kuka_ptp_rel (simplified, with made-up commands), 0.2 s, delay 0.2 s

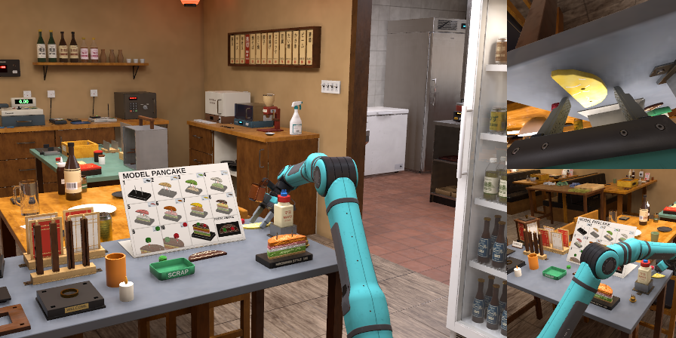R joints 15 34 72 39 88 -113, 941 -90 17, -2 66 -75, -100 -2 0, 76. Base. Camera -963 861 645, 88 -43 -19, -44 -90 1

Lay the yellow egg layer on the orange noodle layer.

PTP_REL {A1 0.01, A2 0.00, A3 -0.03, A4 0.03, A5 0.07, A6 0.06}
GRIP(36.0)
